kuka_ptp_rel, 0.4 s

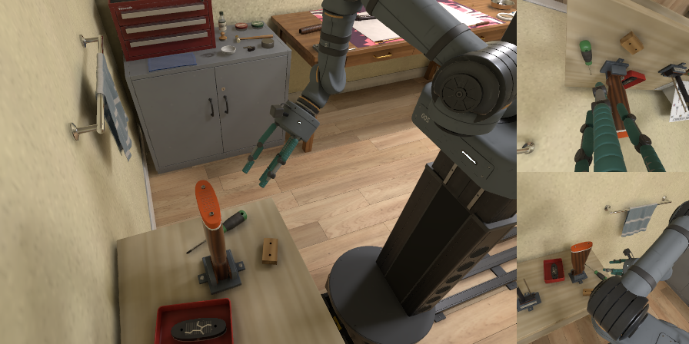R joints -29 98 61 118 72 55 -53, 506 -123 194, 68 29 -68, -70 54 -47, 54. Torso joints 923. Base. Camera 656 418 777, -19 -68 -71, -96 27 0

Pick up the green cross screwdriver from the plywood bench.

PTP_REL {A1 8.11, A2 3.01, A3 33.45, A4 -32.58, A5 -17.28, A6 21.58, A7 -38.67}
